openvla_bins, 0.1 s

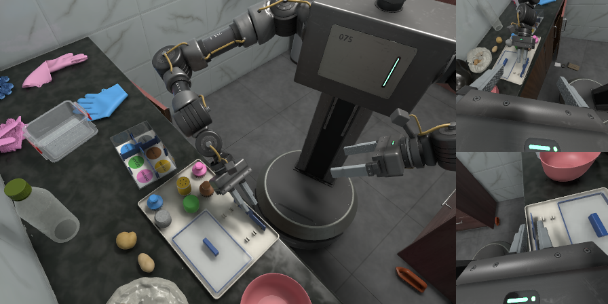R 59 148 840, 54 83 15, -74 55 -40, 22. L 266 20 681, -77 15 62, 53 -39 75, 110. Camera 848, 0 -58 -81

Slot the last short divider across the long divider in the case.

130 131 131 128 128 128 50 128 128 128 128 128 128 255
